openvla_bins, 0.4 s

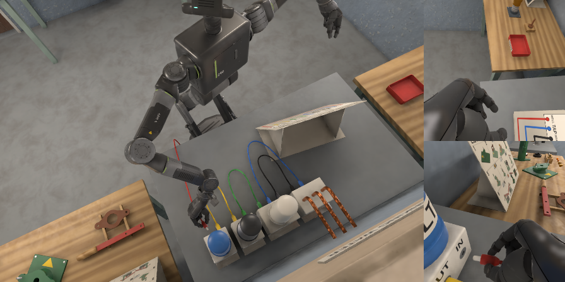R -36 363 1158, 33 77 54, -89 44 -9, 3, tips 15 34 124, 19 59 126, 6 45 62, -10 43 56, -22 42 50. L 529 -465 1149, 7 93 35, -76 28 -58, 16, tips 15 -25 124, 16 -69 126, 7 -43 74, -10 -40 66, -21 -39 59. Base. Camera 2089, -6 -41 -91

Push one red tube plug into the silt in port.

128 128 128 128 128 128 0 129 129 128 128 128 128 128 128 128 128 128 128 128 128 129 128 128 128 128 128 128 43 128 128 128 128 128 128 128 128 128 128 128 128 128 128 128 128 128 128
